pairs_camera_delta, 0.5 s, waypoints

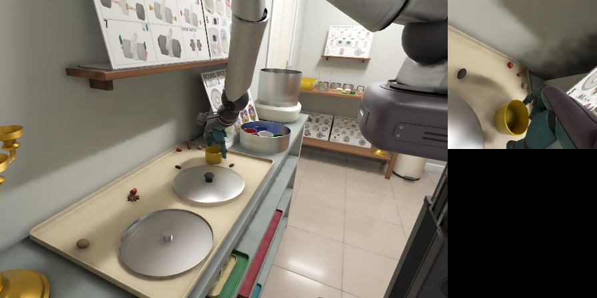R -25 4 880, 10 87 49, -57 -35 74, 49, tips 15 3 124, 15 90 126, 6 44 74, -10 40 66, -21 39 60. Base. Camera 400, 4 -92 -40

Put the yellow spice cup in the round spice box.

position x=+0 y=+0 z=+0 grip=-13 thumb thumb_x=-1 thumb_y=+5 thumb_z=+0 index index_x=+0 index_y=-6 index_z=+0 middle middle_x=+0 middle_y=+0 middle_z=+0 ring ring_x=+0 ring_y=+0 ring_z=+0 little little_x=+0 little_y=+0 little_z=+0 | base forward=+0 left=-1 turn_left=+0.0
